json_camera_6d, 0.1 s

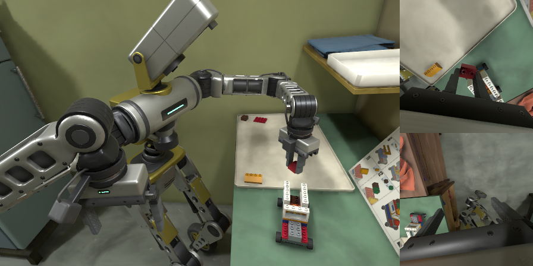R -133 168 413, 10 86 50, -99 8 7, 110. L 301 106 720, 10 85 51, 42 43 -80, 30. Base. Camera 609, -10 -86 -51
{"right": {"position": [-0.133, 0.168, 0.413], "rotation": [-0.018, 0.507, -0.862, -0.995, 0.077, 0.066], "gripper": 0.110}, "left": {"position": [0.301, 0.106, 0.720], "rotation": [0.903, -0.294, 0.314, 0.418, 0.428, -0.801], "gripper": 0.030}, "base": [0.000, 0.000, 0.000]}

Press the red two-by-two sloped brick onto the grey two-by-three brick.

{"right": {"position": [-0.133, 0.168, 0.413], "rotation": [-0.018, 0.508, -0.861, -0.995, 0.078, 0.066], "gripper": 0.110}, "left": {"position": [0.283, 0.128, 0.671], "rotation": [0.764, -0.397, 0.509, 0.637, 0.334, -0.695], "gripper": 0.020}, "base": [0.000, 0.000, 0.000]}
